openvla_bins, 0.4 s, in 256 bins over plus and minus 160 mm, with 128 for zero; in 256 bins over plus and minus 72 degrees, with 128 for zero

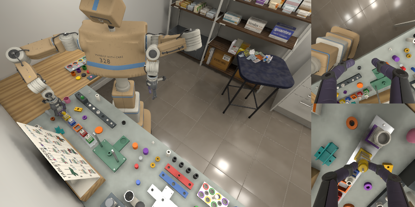R -692 68 1169, -4 60 80, 15 -79 59, 20, tips 0 -19 145, 0 18 146. L -25 -57 1018, -4 61 79, 38 74 -55, 37, tips 0 27 146, 0 -27 147. Base. Camera 1081, 4 -60 -80

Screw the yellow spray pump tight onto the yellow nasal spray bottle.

128 126 126 128 128 128 49 128 111 134 128 152 138 128 128 128 128 128 128 76 128 128 128 128 128 128 128 128 128
